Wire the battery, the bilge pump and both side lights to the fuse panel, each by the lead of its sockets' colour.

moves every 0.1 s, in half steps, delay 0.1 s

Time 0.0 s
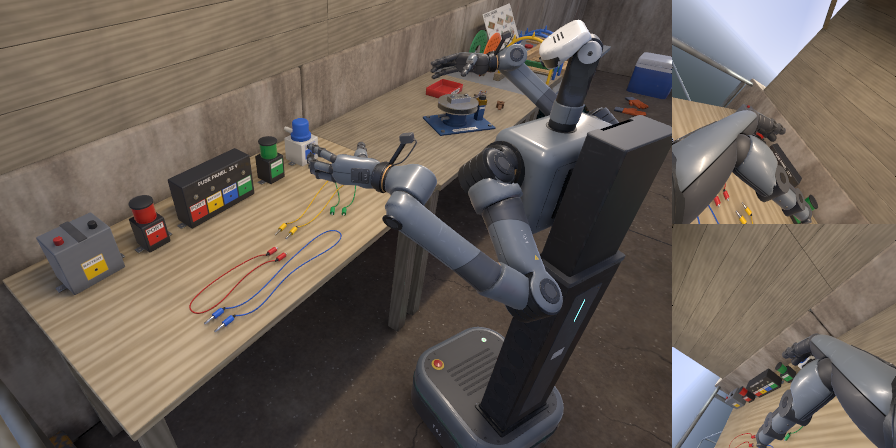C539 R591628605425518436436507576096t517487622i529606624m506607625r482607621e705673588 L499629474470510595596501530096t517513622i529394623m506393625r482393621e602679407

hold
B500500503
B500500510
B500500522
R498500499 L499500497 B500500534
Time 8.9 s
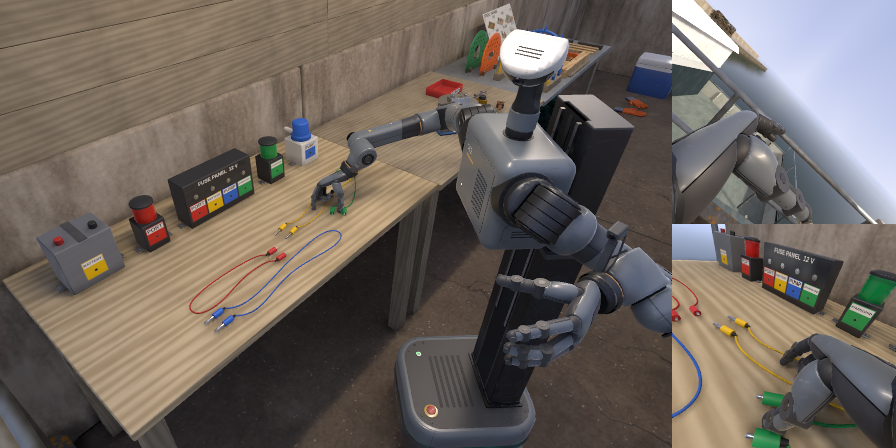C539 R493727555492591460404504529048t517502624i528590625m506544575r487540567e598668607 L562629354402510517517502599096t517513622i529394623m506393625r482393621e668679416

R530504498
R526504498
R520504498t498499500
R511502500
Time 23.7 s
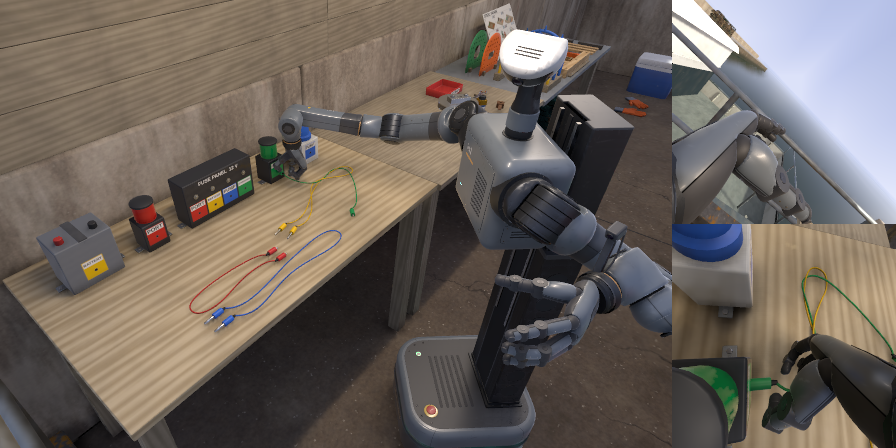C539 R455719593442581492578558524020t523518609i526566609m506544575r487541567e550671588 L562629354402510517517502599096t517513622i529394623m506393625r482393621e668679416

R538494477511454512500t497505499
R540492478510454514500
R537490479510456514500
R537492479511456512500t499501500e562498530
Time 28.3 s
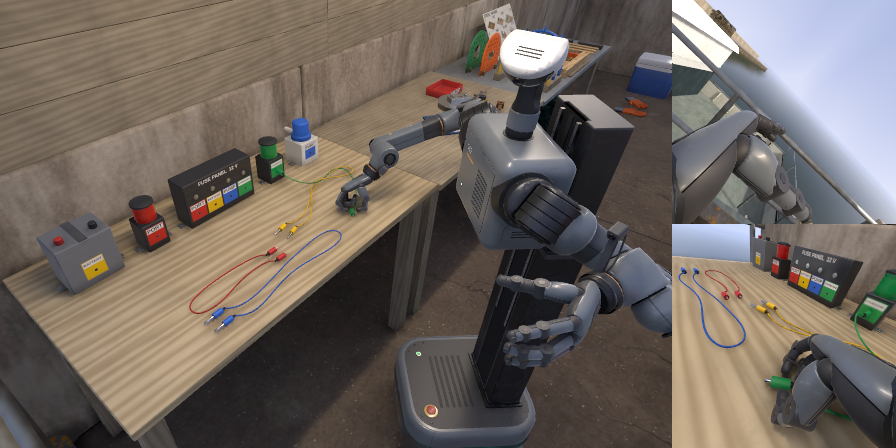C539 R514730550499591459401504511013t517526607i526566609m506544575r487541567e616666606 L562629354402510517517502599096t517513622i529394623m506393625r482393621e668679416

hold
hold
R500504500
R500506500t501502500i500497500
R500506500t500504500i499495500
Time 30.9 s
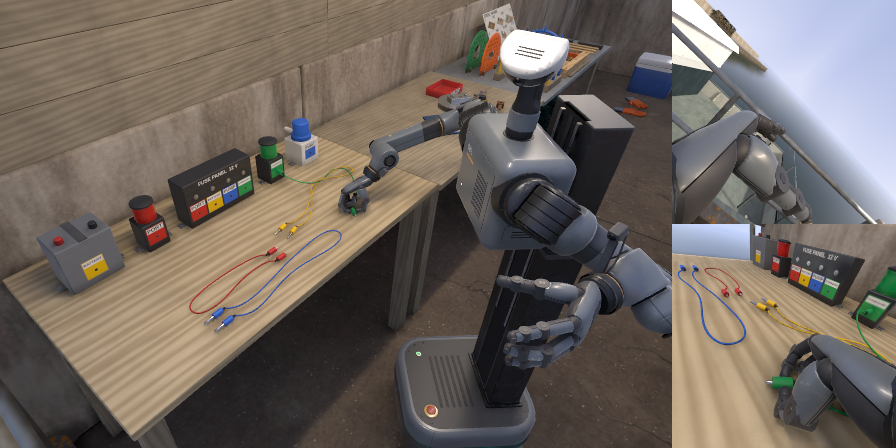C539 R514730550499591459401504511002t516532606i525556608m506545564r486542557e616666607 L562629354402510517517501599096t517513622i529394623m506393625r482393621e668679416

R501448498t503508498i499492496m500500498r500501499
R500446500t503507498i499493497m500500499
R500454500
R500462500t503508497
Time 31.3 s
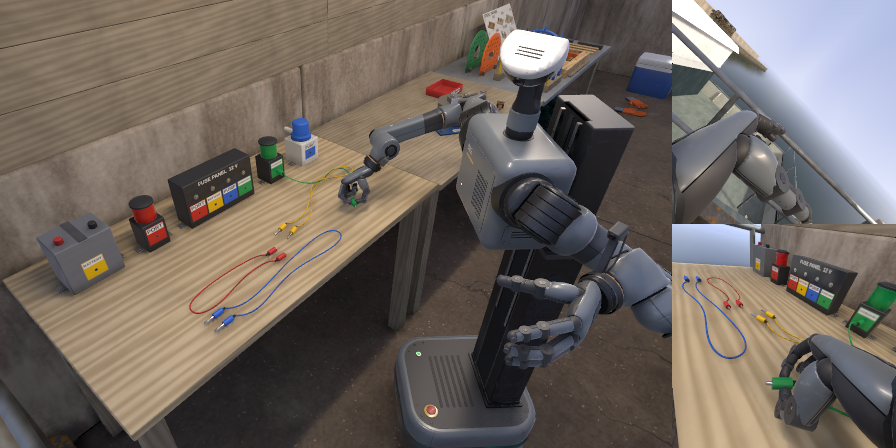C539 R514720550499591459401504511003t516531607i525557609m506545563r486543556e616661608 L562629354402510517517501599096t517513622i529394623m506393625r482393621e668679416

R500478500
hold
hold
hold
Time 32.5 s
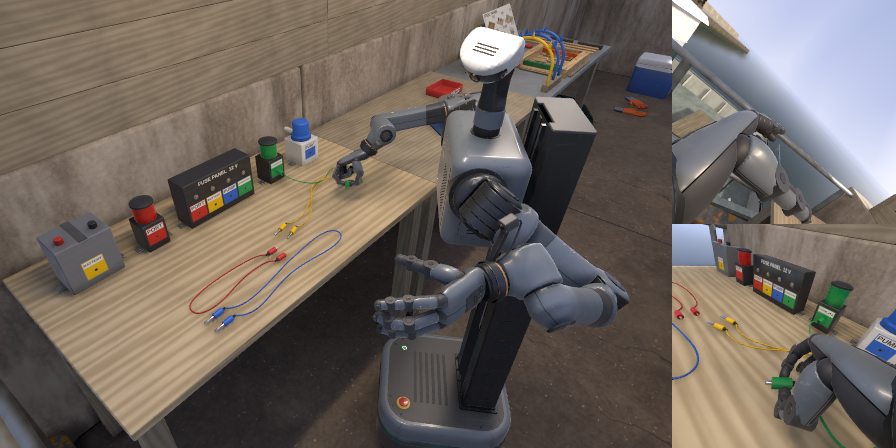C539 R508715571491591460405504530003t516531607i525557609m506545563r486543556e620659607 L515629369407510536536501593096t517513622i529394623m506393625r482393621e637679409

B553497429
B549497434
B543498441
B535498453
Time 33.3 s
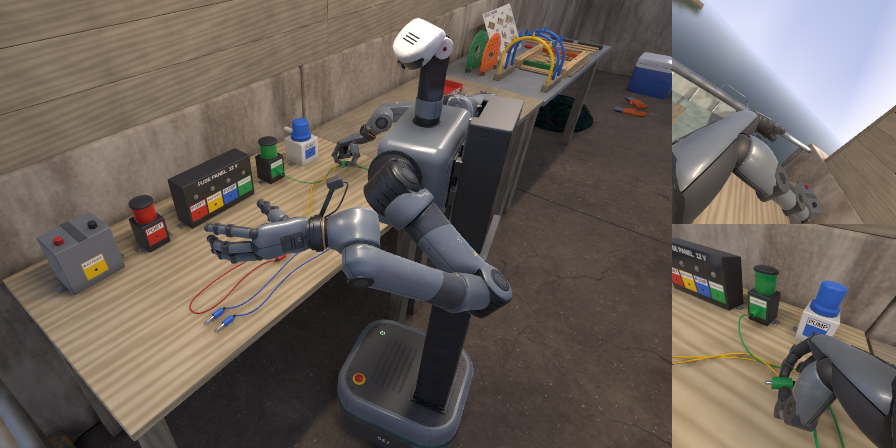C539 R507715603480591464418504557003t516531607i525557609m506545563r486543556e625659604 L455629408422510561562502579096t517513622i529394623m506393625r482393621e578678411

hold
hold
L497500503
hold
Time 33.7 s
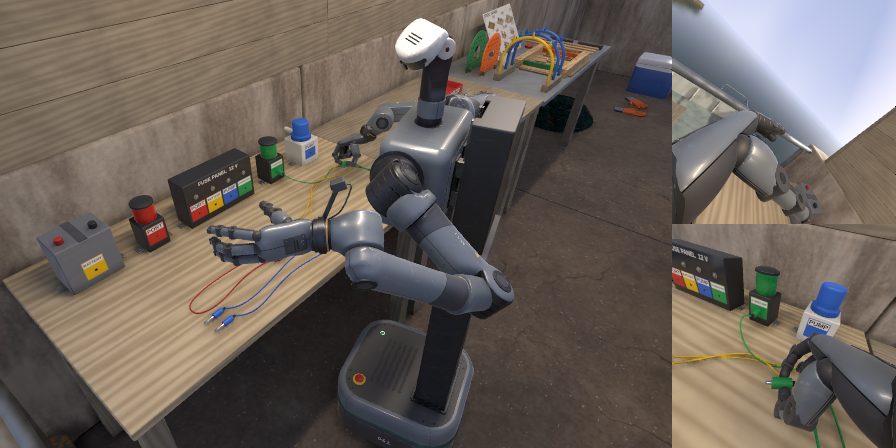C539 R507715602480591464418504557003t516531607i525557609m506545563r486543556e625659605 L456629407422510561562501579096t517513622i529394623m506393625r482393621e578679411

Rt504509497r500499501
hold
hold
hold
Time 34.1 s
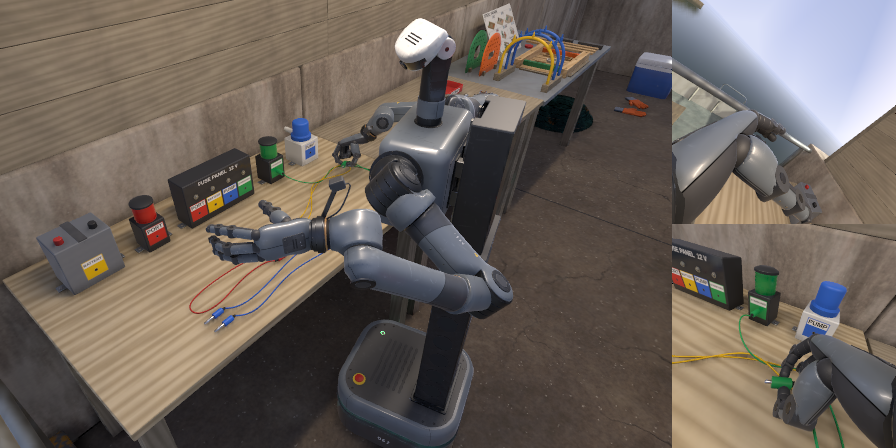C539 R507715603480591464418504557003t518531608i525557609m506545563r486543556e625659605 L456629407422510562562502579096t517513622i529394623m506393625r482393621e578679411

B500500500
R497500497500502500500
R492500493498508499500
R481502487496514499500
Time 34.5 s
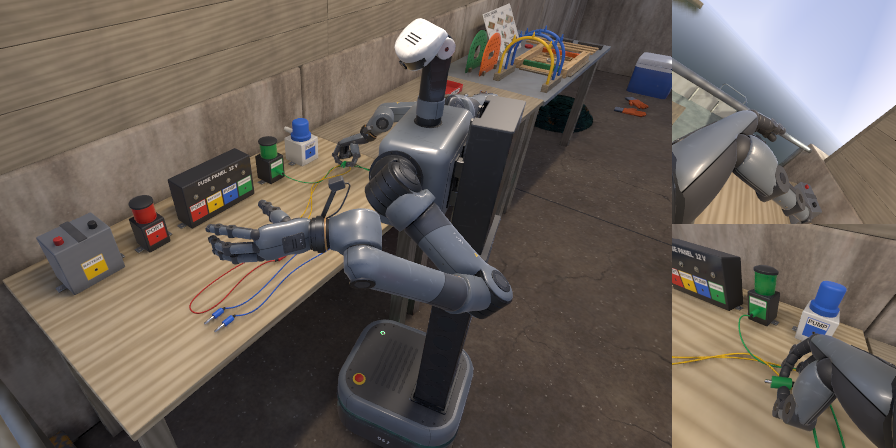C539 R507715602479591464419504558003t518531608i525557609m506545563r486543557e625659605 L455629407422510562562502578096t517513622i529394623m506393625r482393621e578679411

R473502480494522498500
R463502472494530498500
R455502465492538497500t502510495i499491495
R449502459490544499500t502512494i499490494
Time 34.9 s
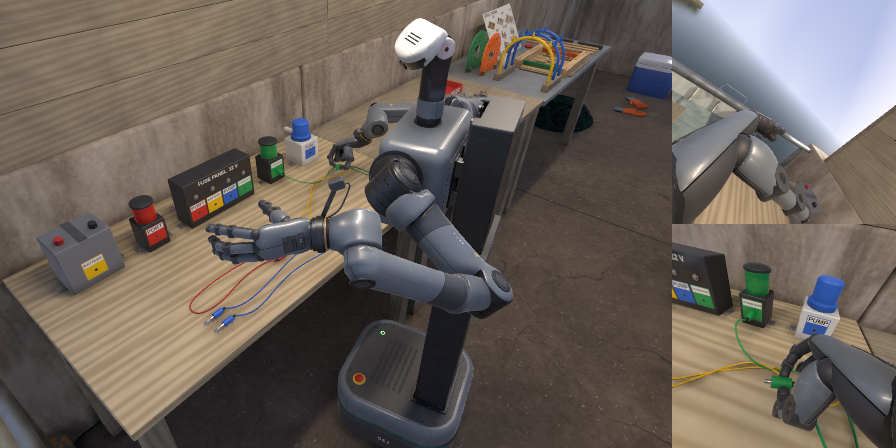C539 R500716598474590465431508572003t518531608i525557609m506545563r486543557e620663608 L455629407422510562562502579096t517513622i529394623m506393625r482393621e578679411

R447502456490546499500t503513494i499488493e424586505
R447500456490546499500t503515493i499487492e412590497
R447500456491546497500t504516492i499486491e401584493
R447500456491546497500t504518491i499484490e392566494
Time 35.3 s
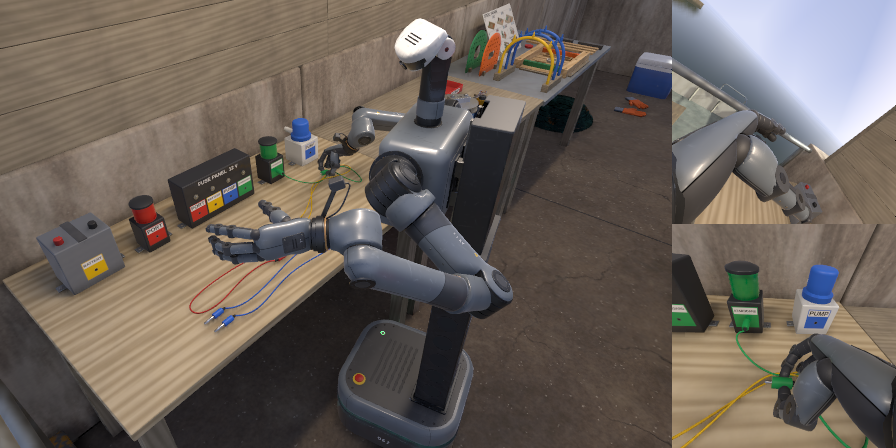C539 R489716589464588469459515590002t517532607i525556609m506545563r486543557e604680609 L455629407422510561562502579096t517513622i529394623m506393625r482393621e578679411

R448500454491546497500e384542500
R447502456491546497500e380522505
R447502456491546497500e377512500
R449502457491546497500e378506491
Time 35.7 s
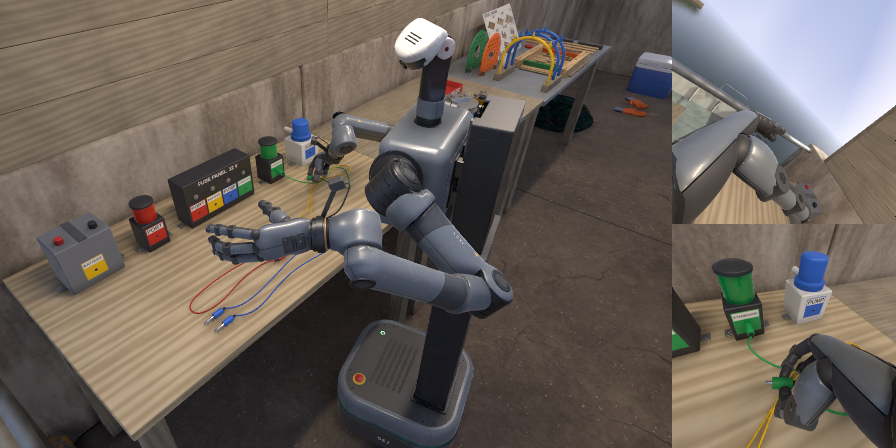C539 R477716580456587477492522597002t516532607i525556609m506545563r486543557e580690608 L455629407422510561562501579096t517513622i529394623m506393625r482393621e578679411

R449500457491544497500e383498485
R447500458491544497500e387492478
R445502458490546499500e390484474
R445504458490546499500e390460483
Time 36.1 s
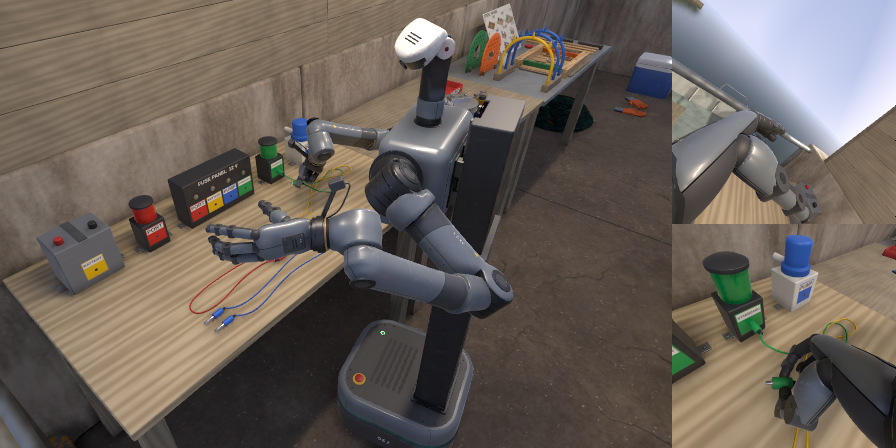C539 R466716571451586486525529593002t516532607i525556609m506545563r486543557e554690605 L455629407422510561562502579096t517513622i529394623m506393625r482393621e578679411

R446502460490546499500e391438485
R445502462490546499500e400440476
R445504464490546499500e412454461
R444506466490544499500e425466453
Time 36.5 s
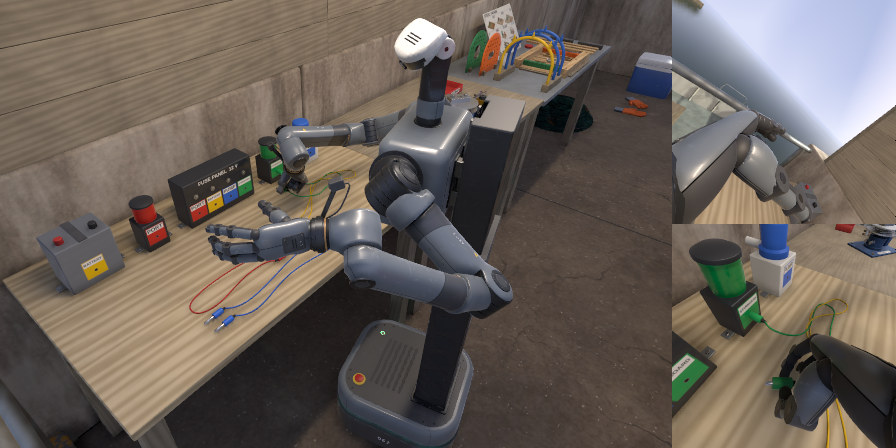C539 R454717562450586498555534576002t516532607i525556609m506545563r486543557e531680600 L455629407422510561562501579096t517513622i529394623m506393625r482393621e578679411

R446508473490540499500e436466452
R452512479490536499500e449468457
R460512488492530499500e459472465
R469512498494524500500e471480473
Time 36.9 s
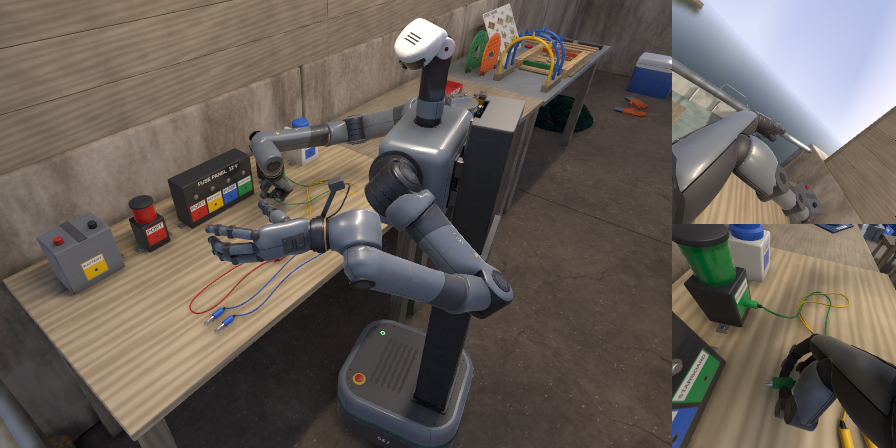C539 R443720557452587507575537555002t516532607i525556609m506545563r486543557e517672590 L455629407422510561562501579096t517513622i529394623m506393625r482393621e578679411

R478510503496516501500t506516492i499486491e483486483
R488508504498510499500t506512495i499490494r500501499e491490490
Rt505508497i499493497e495496496
hold
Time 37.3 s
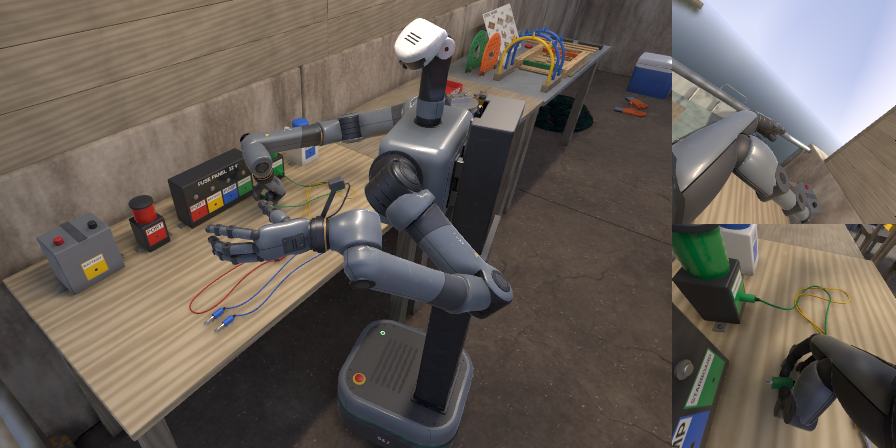C539 R439722557454588510581538545002t517532607i525557609m506545563r486543556e513669586 L455629407422510561562501579096t517513622i529394623m506393625r482393621e578679411

hold
Ri499492495
hold
hold
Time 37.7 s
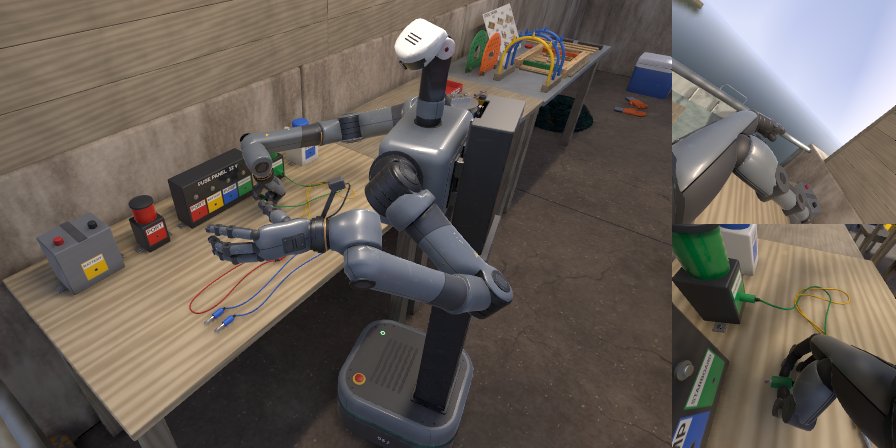C539 R439722557453588510581538545003t518531607i525557610m506545563r486543556e512669586 L455629407422510562562501579096t517513622i529394623m506393625r482393621e578679411

hold
hold
R485500512499498502500t503509496i499491495r500499501e495486502
R469500523t503510496e487472500
R462500531499498502500
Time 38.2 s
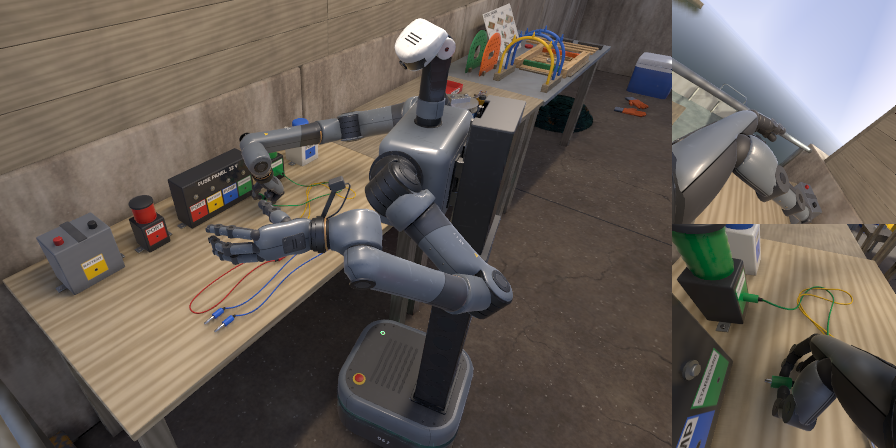C539 R437722559453588510580538546003t518531607i525557609m506545563r486543556e512668586 L455629407422510562562501579096t517513622i529394623m506393625r482393621e578679411

R462500531
R465500526
R474498521
R480498516502498501500
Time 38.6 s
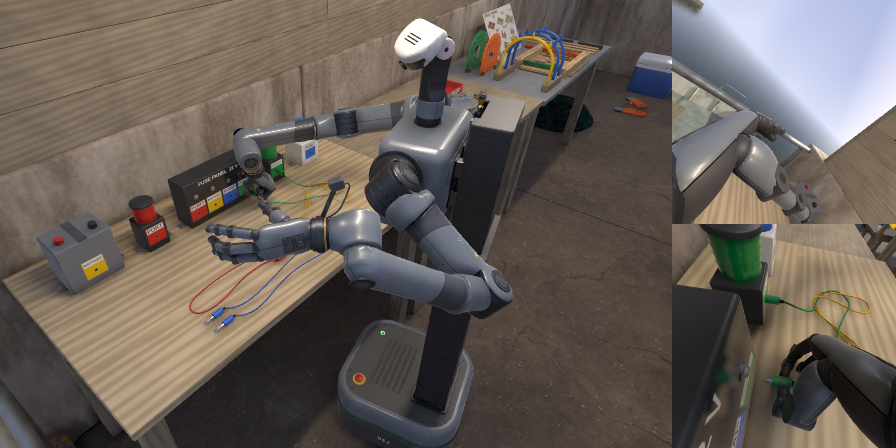C539 R429722565452588509580539546003t518532607i525557609m506545563r486543557e509663584 L455629407422510561562502579096t517513622i529394623m506393625r482393621e578679411

R485498514
R490500509
R493500508499500502500
R494498506
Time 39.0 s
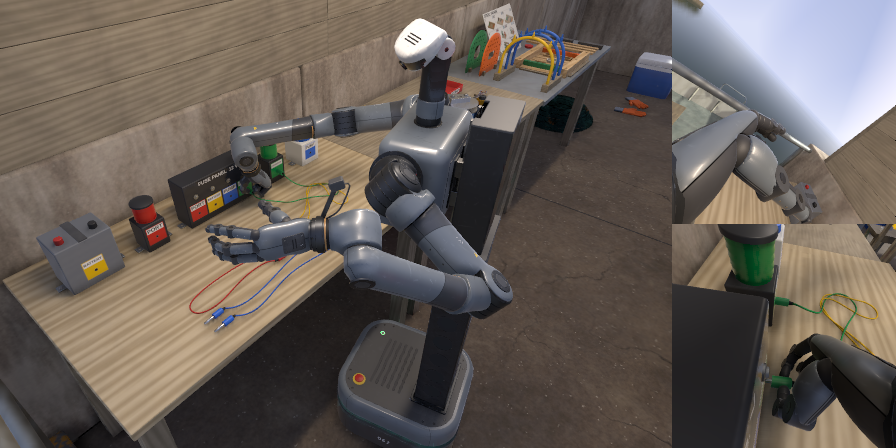C539 R426722567452587509579538547003t518532607i525557609m506545563r486543557e508661582 L455629407422510561562501579096t517513622i529394623m506393625r482393621e578679411

R494498506500502500500
R492498506500504500500t503512495i499489494
R489498507498504499500t503514493i499487492
R486498510499506497500t504515493i499485491
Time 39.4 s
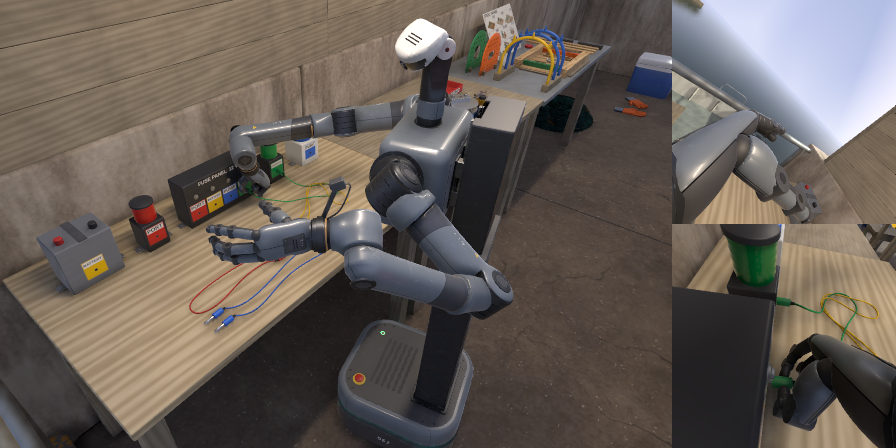C539 R425722568452587509580539546002t518532607i525557609m506545563r486543557e507661581 L456629407422510561562501579096t517513622i529394623m506393625r482393621e578679411

R485498512499508497500t505517491i499483489
R483498513498508499500t505518490i498482488
R482498515498506499500t506519490i499481488
R481498517
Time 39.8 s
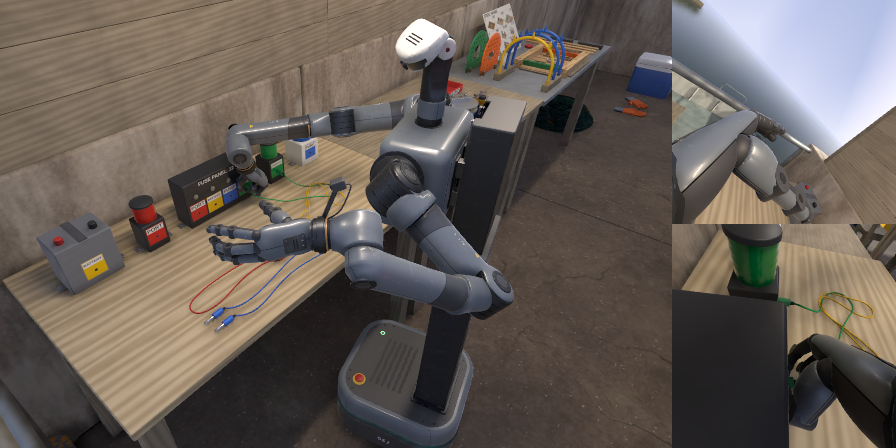C539 R423722569455588510583538541001t516533606i525557609m506545563r486543557e505659578 L456629407422509562562501579096t517513622i529394623m506393625r482393621e578679411

R479498518t505517491
hold
hold
hold
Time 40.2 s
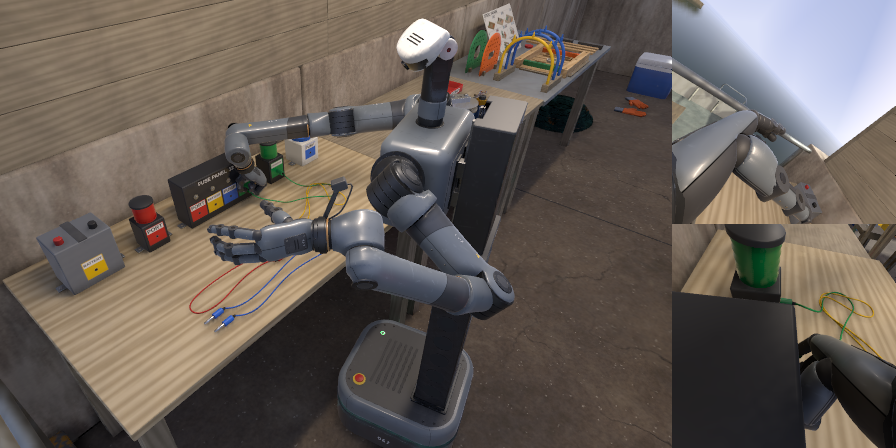C539 R423722570455588511583538540000t512536605i525558609m506545563r486543557e504658576 L456629407422509562562502579096t517513622i529394623m506393625r482393621e578679411

hold
R494498504
R503500497t507512495i499485491
R503500497t502504498i500494497
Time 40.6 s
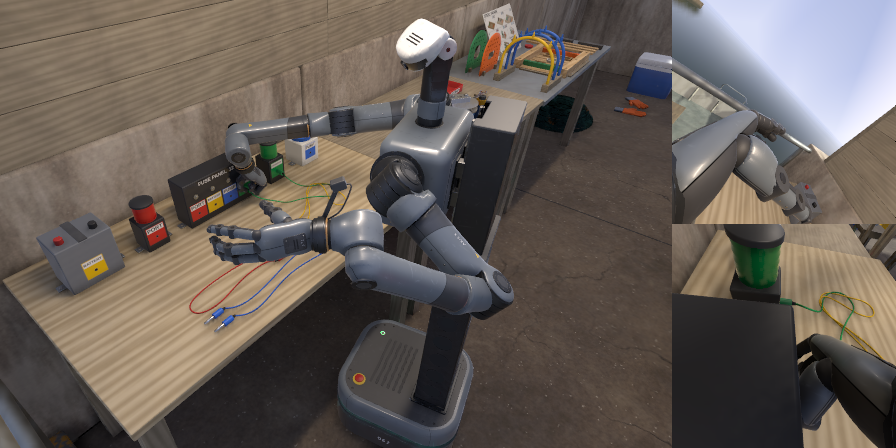C539 R423721570454588511583538540000t512535606i525557609m506545563r486543557e505659577 L456629407422509562562502578096t517513622i529394623m506393625r482393621e578679411

Rt499500499i500501500
Rt499499499
Rt500499500i500502500
R501500498t500498500i500502500
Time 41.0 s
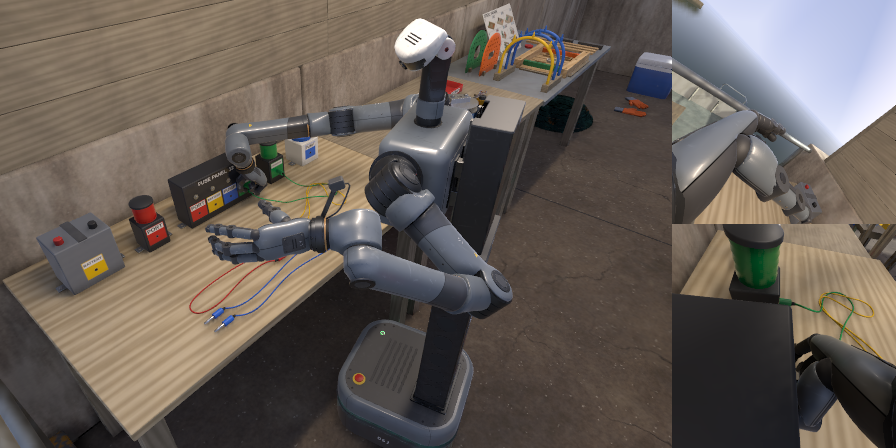C539 R423721570454588511583538540002t511533605i525559610m506545563r486543557e505659578 L455629407422510562562501579096t517513622i529394623m506393625r482393621e578679411

Rt501495501i500505499m500500502r500499502
Rt503495501i500505499m500500506r500499505
Rt504497501r500499505
Rt504499501i500501500m500500506r500499506
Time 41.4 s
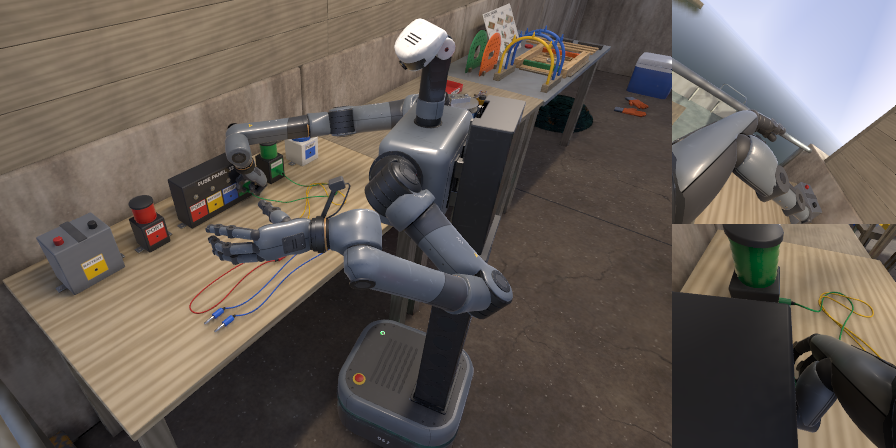C539 R423721569454588511583538540009t513529606i526564609m506545567r487541560e505659578 L455629407422510561562501579096t517513622i529394623m506393625r482393621e578679411

Rt503500501i500499500m500500505r500499505
Rm500499505r500499504
R500500500t502500501m500499504
Rr500500501
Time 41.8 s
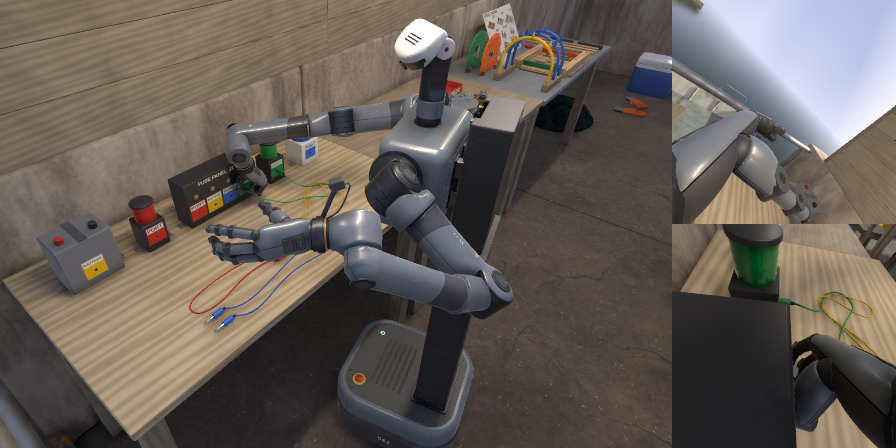C539 R423721569454588511583538541009t516529607i526564609m506544573r487540566e505659578 L455629407422510561562501579096t517513622i529394623m506393625r482393621e578679411

Rr500500501
Rt502500500
Rm500500502 Lm500507500r500502500
Lm500533495r502520501
Rm500501502 Lm500555474r504551488
Rm500501501 Li500501500m500551458r505562459
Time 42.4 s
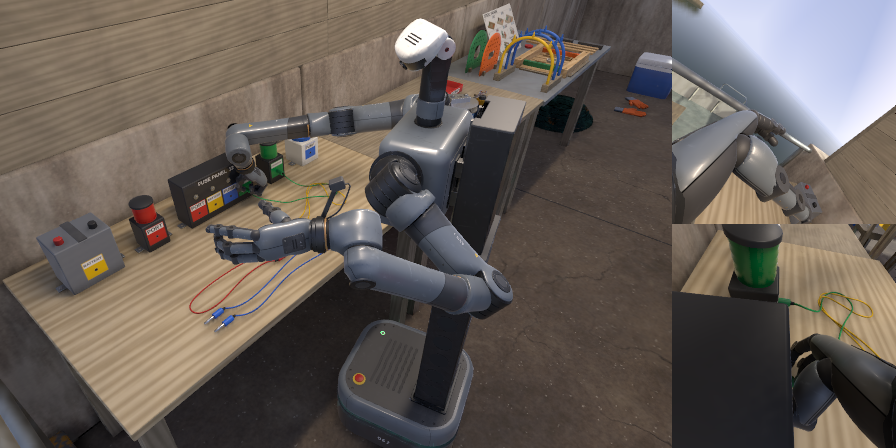C539 R423721569454588511583538541008t517529608i526564609m506543575r487540567e505659578 L455629407422510562562501579092t517513622i529394623m506415623r483406622e578679411

Lm500528461r503543450
Lm500509478
Lr500502485
Lm500501495r500501494
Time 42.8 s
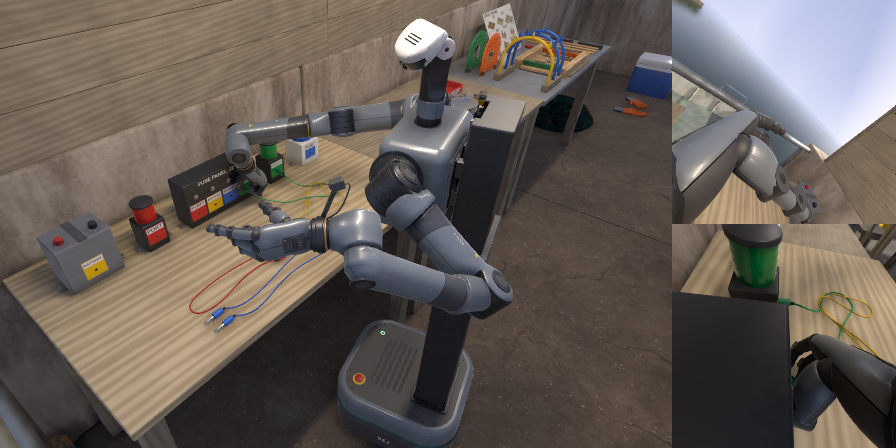C539 R423721569454588511583538541008t517529608i526564609m506544575r487540567e505659578 L455629407422510562562501579071t517513622i529395624m506456579r487460572e578679411

R502500501 L499502504t500497501i499508502m500500496r500500495
R510498497 L495512513498506495500t500492502i499510502m500500497e485516499
R522494491 L493522525497514490500t500489502i499508501r500499498e470530496
R542486483m500500499 L488536540495522485500t500492501i500505500e456536491
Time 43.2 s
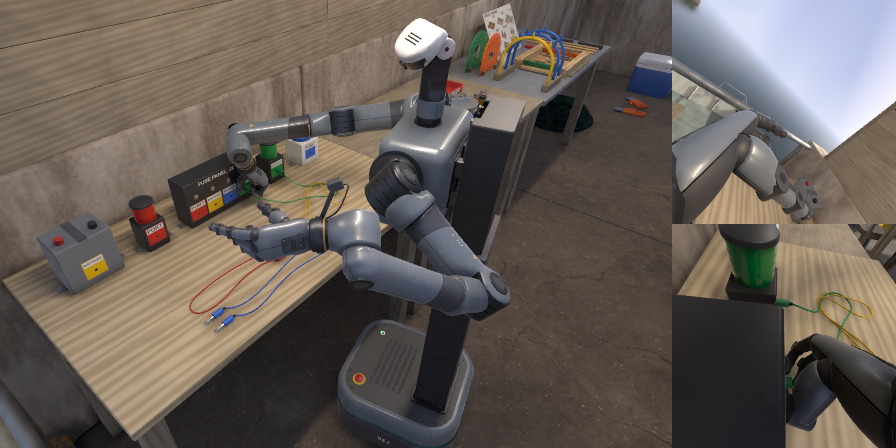C539 R425721569454588511583538541009t518529608i526564609m506544576r487540567e506659579 L455631409424512564564501577062t517508623i528403625m506456575r487460567e577680411

R559478482496498501500t499497500i500503500 L482548553489528482500t500496500i500503500e459524484
R567474490483490507500t499491501i501509500 L476558568484532478500t500497500i500504500e467500472
R570472499470482513500t499487502i501514501 L474566580481536474500t500497500
R573470509463478515500t499483507i501517508 L474570588479536476500t500497500i500503500
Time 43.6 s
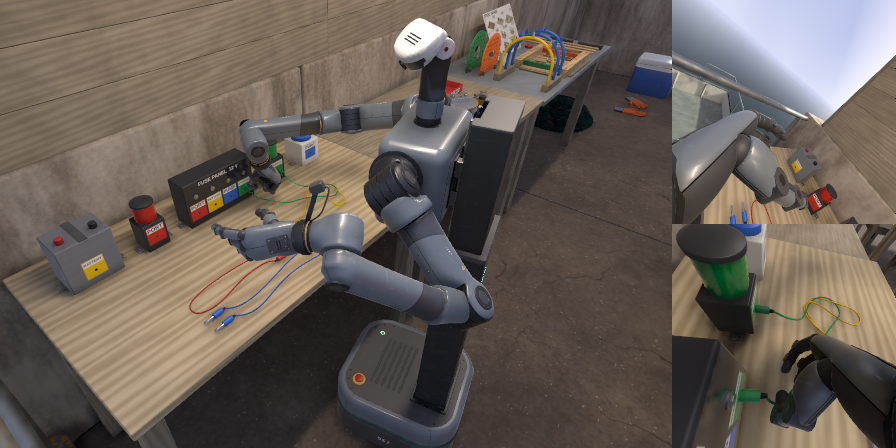C539 R437716566451587502579544541017t517523608i526570609m506544575r487540567e513663591 L451642422442527577579496561052t517501624i528408625m506456575r487460566e569685408

R574468513461476516500t499484513i501517516 L473572590476536477500t500480500i498519499m500500498r500500498
R573466517460474518500t500487513i501510513 L475576589473536480500t500499500i500501500m500500499r500500501
R569464520460474518500i500506507 L480580588471536481500m500500501r500500501
R567464526460474518500 L484580590469534485500i501490500m500500501
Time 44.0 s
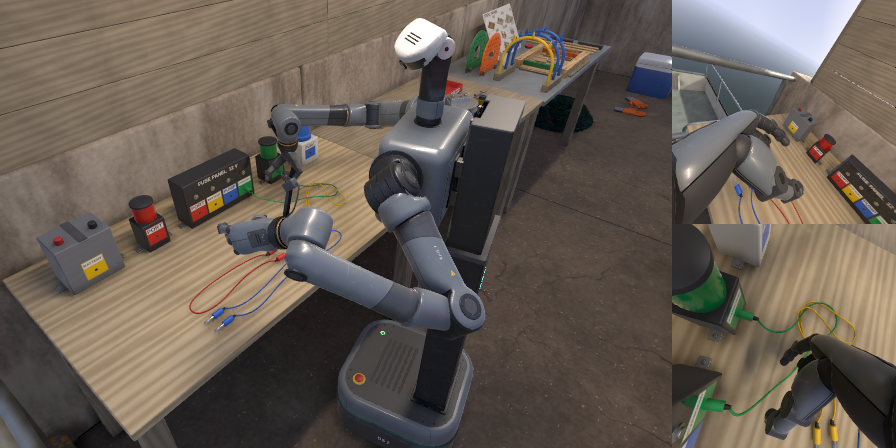C539 R452709568443576469565565539046t517504622i527589624m506544575r487540567e535668610 L446659442470549582592491539039t517492624i527417625m506456574r487460566e560680398

R566464529460474518500t500499501 L486582590468534489500
R565464531462474518500t500499500 L490584590468536493500
R563466532462474518500 L495586587467536497500
R562464534466474518500 L499586582470538500500
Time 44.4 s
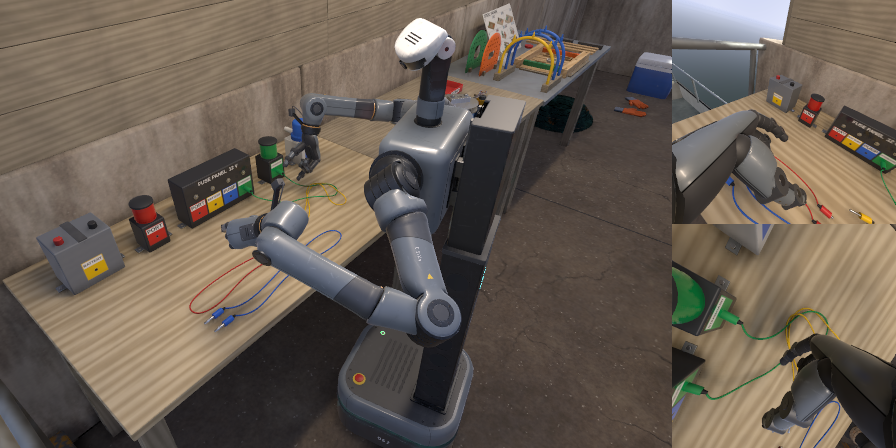C539 R467700573443555439549582529048t517502624i528591625m506544575r487540567e559670620 L444678461496569572598491515049t517498624i528410625m506456575r487460567e546674388

R562462536476474519500 L504588580471540503500
R563460537496470524500 L510590574473540505500
R566458536512468525500 L517588565476540509500
R566456536521466526500 L523582555480540508500
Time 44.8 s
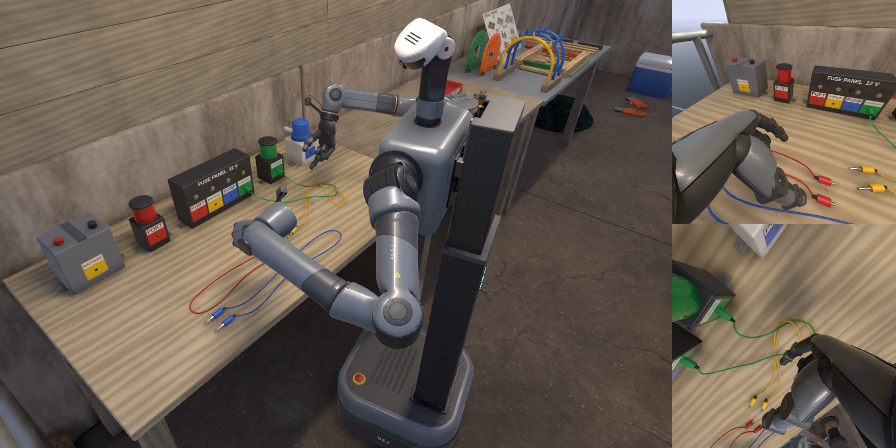C539 R481691580450540423530591528049t517502624i528591625m506544575r487540567e580668621 L446698477513583554599493487049t517498624i528410625m506456575r487460567e528669384

R566454536524466528500e583466493 L525576543485536507500
R566454536524468529500e578476483 L524564529487532508500
R566454536522468529500e576490476 L524552517491526507500
R565456533522468527500e567506471 L519538507494520504500
